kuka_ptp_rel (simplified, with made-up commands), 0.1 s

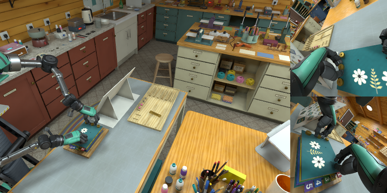R joints 28 14 -49 85 23 -31 5, 517 75 81, 32 28 -91, 66 62 42, 3, tips 15 38 124, 23 56 126, 6 56 126, -10 40 66, -21 39 60. L joints 61 53 -85 100 29 -62 80, 514 228 81, 1 1 -100, -96 -28 -1, 18, tips 14 -29 125, 24 -63 125, 6 -61 125, -10 -42 57, -22 -41 52. Torso joints 352. Base. Camera 988 -568 977, -12 78 -61, 99 17 1

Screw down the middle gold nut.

R: PTP_REL {A1 -0.03, A2 -0.02, A3 0.01, A4 0.04, A5 -0.07, A6 -0.04, A7 0.03}
R: GRIP(15.1)
R: SET_thumb({thumb_x 0.7, thumb_y 1.6, thumb_z 0.9})
L: PTP_REL {A1 -0.51, A2 -3.69, A3 1.56, A4 -2.91, A5 0.49, A6 -7.83, A7 8.52}
L: GRIP(14.5)
